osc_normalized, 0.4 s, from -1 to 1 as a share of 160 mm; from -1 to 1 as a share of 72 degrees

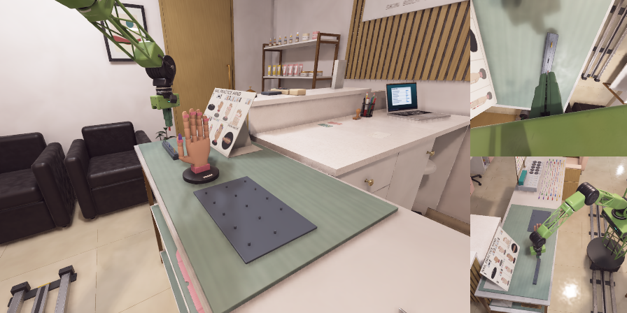R 1015 229 143, 0 0 -100, -100 7 0, 0. Base. Camera 399 -492 362, 79 49 -37, 52 -85 -3

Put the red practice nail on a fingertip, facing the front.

[-0.233, -0.428, 0.275, 0.008, 0.000, 0.341, 1.00, 0.000, 0.000, 0.000]
